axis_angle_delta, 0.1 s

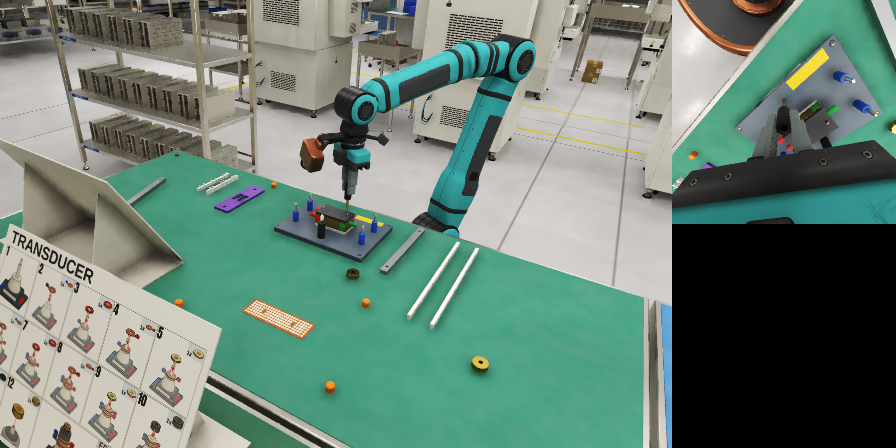R 304 -269 902, 0 0 -100, 77 63 0, 18. Camera 1453 -149 1460, -86 -11 -50, -16 99 6

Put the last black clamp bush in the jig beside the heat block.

position: 0.0 -0.1 -0.4; rotation: -0.70 -0.71 -0.05 0.1; gripper: 0.0
